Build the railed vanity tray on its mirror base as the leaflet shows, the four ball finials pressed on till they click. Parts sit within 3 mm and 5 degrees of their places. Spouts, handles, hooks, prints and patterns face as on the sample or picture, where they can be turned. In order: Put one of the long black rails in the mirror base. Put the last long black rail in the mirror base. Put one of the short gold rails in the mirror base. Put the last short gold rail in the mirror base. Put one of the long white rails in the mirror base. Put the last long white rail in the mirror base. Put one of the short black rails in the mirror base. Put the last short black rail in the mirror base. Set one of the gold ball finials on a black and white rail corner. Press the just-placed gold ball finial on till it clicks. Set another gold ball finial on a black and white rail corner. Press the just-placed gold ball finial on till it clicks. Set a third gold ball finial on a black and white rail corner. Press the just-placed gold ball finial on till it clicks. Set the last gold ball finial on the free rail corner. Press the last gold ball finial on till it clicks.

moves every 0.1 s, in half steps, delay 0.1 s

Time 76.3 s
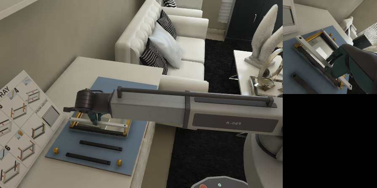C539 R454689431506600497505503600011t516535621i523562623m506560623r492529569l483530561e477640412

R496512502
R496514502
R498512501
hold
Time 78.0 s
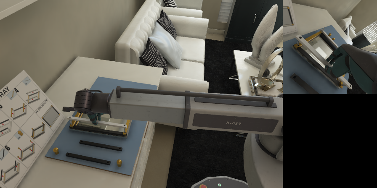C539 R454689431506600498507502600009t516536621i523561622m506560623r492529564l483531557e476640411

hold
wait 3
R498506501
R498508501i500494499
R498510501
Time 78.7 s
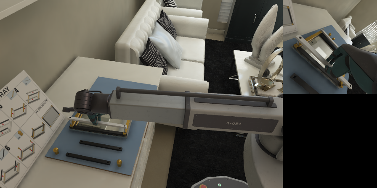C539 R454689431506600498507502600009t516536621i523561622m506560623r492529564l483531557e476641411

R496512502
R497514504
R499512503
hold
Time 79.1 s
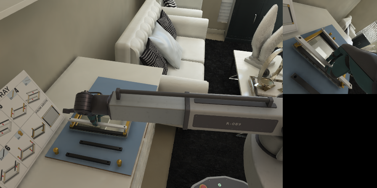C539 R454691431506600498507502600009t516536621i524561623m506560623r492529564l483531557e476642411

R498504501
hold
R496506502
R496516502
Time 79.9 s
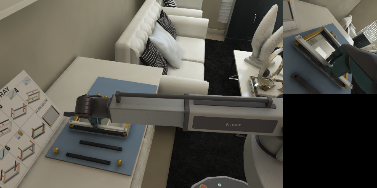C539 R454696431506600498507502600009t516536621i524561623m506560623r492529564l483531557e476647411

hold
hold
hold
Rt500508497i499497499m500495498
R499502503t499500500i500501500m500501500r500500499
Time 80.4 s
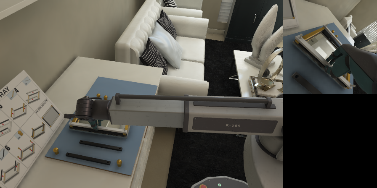C539 R454697431506600498507502600010t516536621i524562623m507560623r492529564l483531557e476647411

R499500503t500499500r500500499
R499498503t500499500r499500500
R498496501t500499500i500501500m500501500r499500500
R496492502t500499500r500501500
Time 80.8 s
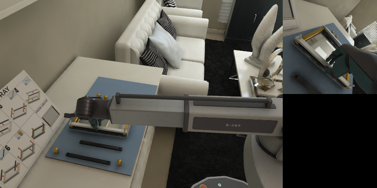C539 R454696431506600498507502600013t516535621i524563623m507561623r492529565l483531557e476646411

R496486502t500495500i500505500m500505500r500500501l500500501
R497480504t500495500i500504500m500505500r500500505l500500502
R499478503t500495500r500499506l500500509
R499482503r499502509l500500506
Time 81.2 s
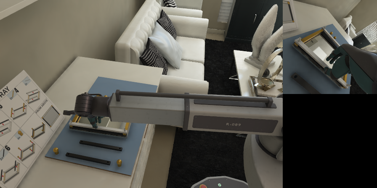C539 R454692431506600498507502600021t516530621i524567623m507566623r492529567l482531558e476644411

R498488501r499501505l500500507
R496492502t500499501r500501503l500501506
Rr500501503l500501503
Rr500501503l500501502
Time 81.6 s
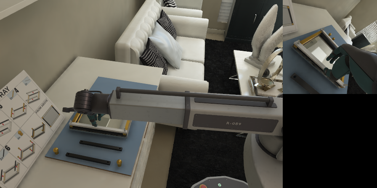C539 R454689431506600498507502600024t515528622i524567623m507567623r492530575l482531567e476640411

Rl500501502
Rr500501502l500501503
R499502498l500501503
R503498479498502501500
R506496457499504503500
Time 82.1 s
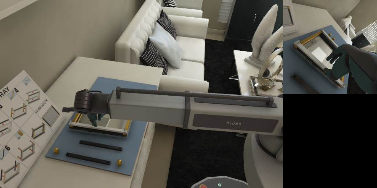C539 R454688429506600497508502600024t515528622i524567623m507567623r492532578l482532570e476639410

R511510439502508504500
R513528434502510504500
R509544449499508503500
R504548471
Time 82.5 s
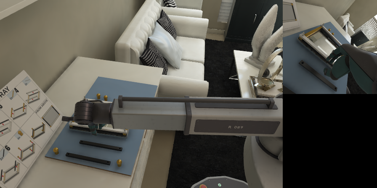C539 R457692417502600498513502599024t515528622i524567623m507567623r492532578l482532570e479643399

R501534488500502500500
hold
hold
hold
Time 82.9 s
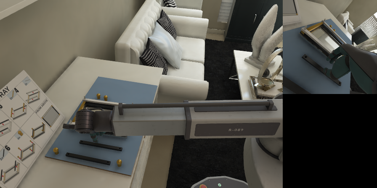C539 R458696415502600498514501599024t515528622i524567623m507567623r492532578l482532570e479646397

R503524492497500499500
R510542484
R509548487499500498500
R504540494
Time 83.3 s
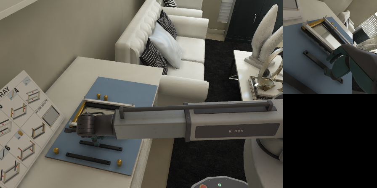C539 R459702412503600498514502599024t515528622i524567623m507567623r492532578l482532570e481651395

R499526498
hold
hold
Rt500502500m500498500
Rt500506500i500496500m500495500
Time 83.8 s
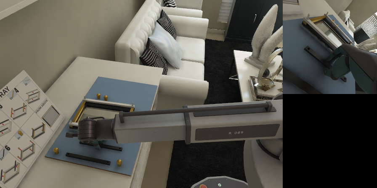C539 R460705412503600498514502599024t515528622i524567623m507567623r492532578l482532570e481653394

hold
Rt500505500m500495500
Rt500505500i500496500m500495500
Ri500496500m500495500
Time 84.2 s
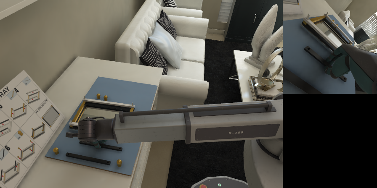C539 R460705412503600498514502599015t515533622i524564623m507562623r492532578l482532570e481653394

Rt500499500m500499500
Ri499496499
Rt500506498i499499500m499496499r500499499
Rt500510497i499499500m499495498r500499496l501499497
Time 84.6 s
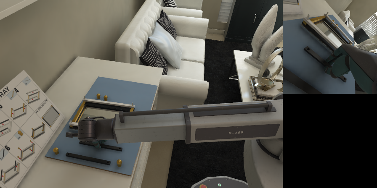C539 R460705412503600498514502599012t515533623i524560622m507560623r492532578l482532570e481653394

Rl501499496
Rr500499496
Rr500499496l501499496
Rr500499496l501499496
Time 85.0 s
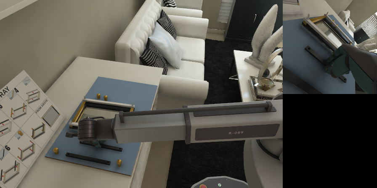C539 R460705412503600498514502599011t515535622i523561623m506560623r492530574l482531566e481653394

hold
Rr500499496l501500498
R499510503
R499516503
Rt500507498r500500497l500501499
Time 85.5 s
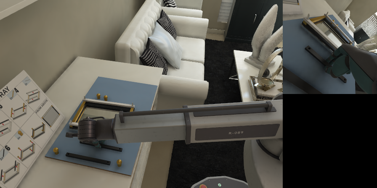C539 R460705412503600498514502599010t515535622i523561623m506559623r492529570l483531562e481654394

R496512502
R496502502
R496486502
R499460503
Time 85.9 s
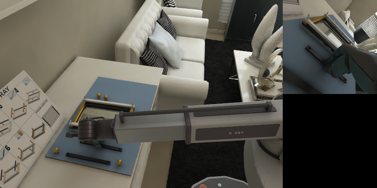C539 R459705412503600497514502599011t515535622i523561623m506560623r492529568l483531561e481652394

R499438503
R495422509
R487416519500496500500
R473442537500480500500
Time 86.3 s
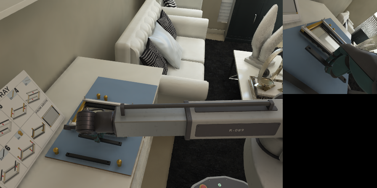C539 R459690413503600497514502599011t515535622i523561623m506560623r492529568l483531561e480639396

R462474551500464500500
R459496554499456498500
R463502548500452500500
R466504545500450500500
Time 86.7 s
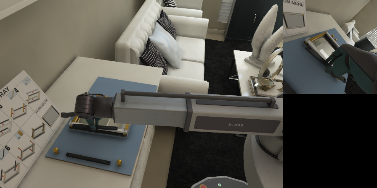C539 R453684421504600498493502600011t515535622i523561623m506560623r492529568l483531560e480635403

R468504541500450500500
R470506540501452502500
R469506539501450502500
R471506538498450501500
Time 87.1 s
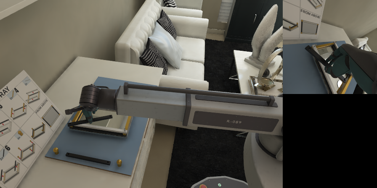C539 R446684431505600500455502589011t515535622i523561623m506560623r492529568l483531561e483636415

R471506538498450501500
R471506538501450502500
R471504538501452502500
R471504538500452500500
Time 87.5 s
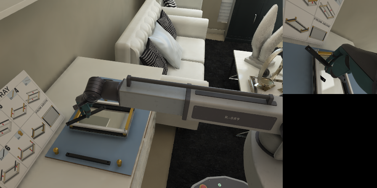C539 R441684438505600502429502570011t515535622i523561623m506560623r492529568l483531561e484636425

R469506539500450500500
R468506541500450500500
R468506544498452501500
R464508550498452501500
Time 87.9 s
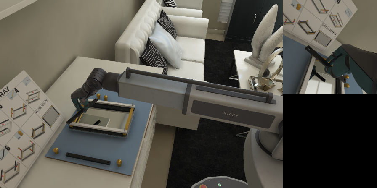C539 R435684445504600504409502541011t515535622i523561623m506560623r492529568l483531561e482636438

R463510553500454500500
R467514547500468500500
R471518538500484500500
R484516523500494500500
